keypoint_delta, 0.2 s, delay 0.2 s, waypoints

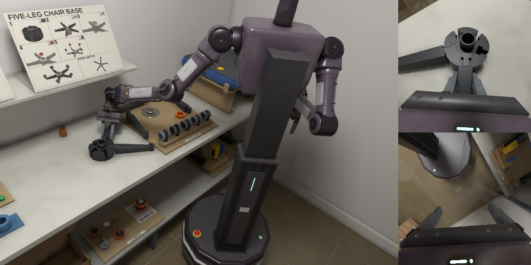R 600 853 1347, 0 100 0, -28 0 96, 110. L -340 919 1169, -2 81 -59, -100 0 4, 32. Base. Camera 961, 8 58 81, 99 -13 0

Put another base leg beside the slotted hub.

R501500499499501502498500501 L501512500483501502515501499 B500500500
